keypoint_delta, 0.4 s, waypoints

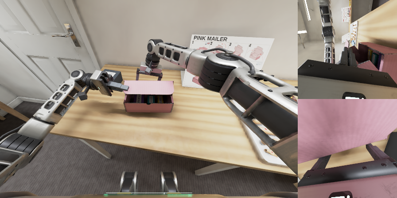R -9 384 460, -19 98 -3, -98 -19 1, 110. L -94 276 298, 97 6 -24, 0 98 22, 2. Base. Head 0 49. Camera 1246, 0 75 66, 100 0 0

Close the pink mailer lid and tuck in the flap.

R500500499503501500495500498 L500505504500517520500534506 B500500500
